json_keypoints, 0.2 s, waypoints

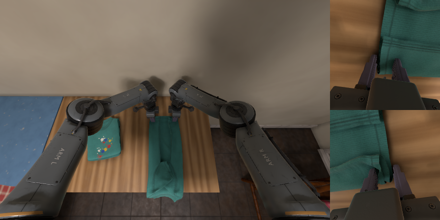R 525 -62 16, -14 5 -99, 99 1 -14, 34. L 522 78 16, -14 -5 -99, -99 1 14, 34. Base. Head 0 66. Camera 220 0 816, 41 0 -91, 0 -100 0
{"right": {"points": [541.6, -67.8, 135.0, 498.1, -61.9, 20.1, 551.2, -61.6, 12.5]}, "left": {"points": [538.2, 84.0, 134.9, 495.4, 78.6, 19.7, 548.4, 78.3, 12.5]}, "base": [0.0, 0.0, 0.000], "head": [0.000, 1.150]}

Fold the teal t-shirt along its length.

{"right": {"points": [536.7, -67.8, 132.9, 502.0, -61.9, 16.8, 537.3, -61.6, 11.8]}, "left": {"points": [533.7, 84.1, 132.9, 499.4, 78.6, 16.6, 535.5, 78.3, 11.6]}, "base": [0.1, 0.0, 0.000]}
